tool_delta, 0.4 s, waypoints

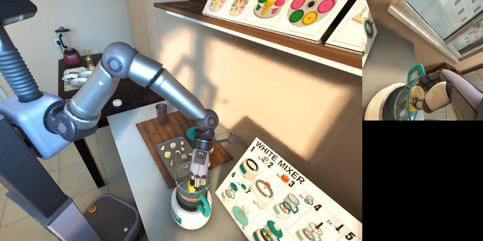R 61 517 333, 0 100 0, -29 0 -96, 21, tips 12 19 104, 20 52 105, 5 53 105, -8 36 47. Base. Camera 726, 0 62 78, 100 1 0

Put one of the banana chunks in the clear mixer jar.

R500500498500500500494t501504500i500503500m500503500r500499504 B500500500
